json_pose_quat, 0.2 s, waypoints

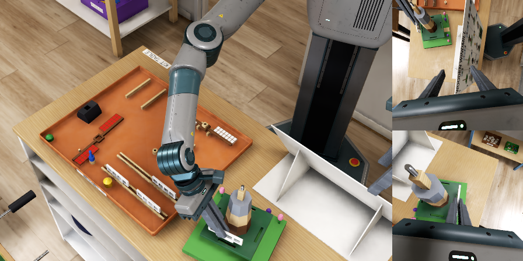R 832 -145 940, 5 50 -87, 99 -11 0, 5. L 660 169 1131, -2 -22 -98, -99 12 0, 80. Base. Camera 1408 10 2042, -60 -24 -77, -38 93 1
{"right": {"position": [0.832, -0.145, 0.940], "rotation": [0.174, -0.722, -0.642, -0.192], "gripper": 0.005}, "left": {"position": [0.660, 0.169, 1.131], "rotation": [0.082, 0.661, -0.742, 0.074], "gripper": 0.080}, "base": [0.000, 0.000, 0.000]}

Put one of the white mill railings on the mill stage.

{"right": {"position": [0.832, -0.140, 0.930], "rotation": [0.175, -0.722, -0.642, -0.192], "gripper": 0.000}, "left": {"rotation": [0.083, 0.661, -0.742, 0.075]}}
